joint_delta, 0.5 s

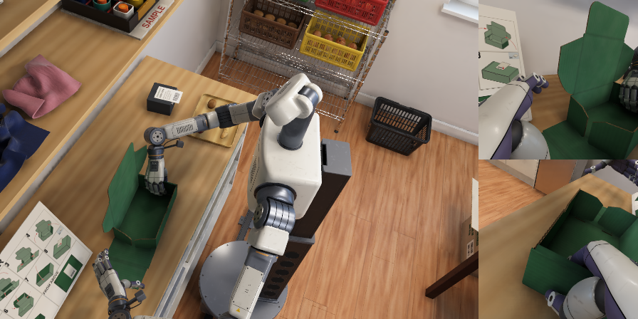R joints 29 29 -42 89 84 -79 -49, 429 -82 873, -31 11 -95, 7 99 9, 2, tips 19 41 121, 18 58 124, 4 58 124, -12 58 120, -28 60 108. L joints 16 55 -26 76 136 -64 -47, 492 293 954, -19 -78 -59, -83 45 -33, 96, tips 15 37 106, 21 -129 107, 4 -131 108, -12 -131 104, -31 -125 83. Torso joints 796. Base. Camera 275 860 2366, -7 -61 -79, -98 -9 15

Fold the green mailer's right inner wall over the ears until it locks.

R505482496435524480493498t503530481i501480491m500492496r500496499l501500500 L542476499434495405385500t500500500m500500500r500499499l500500500 T499 B500500500
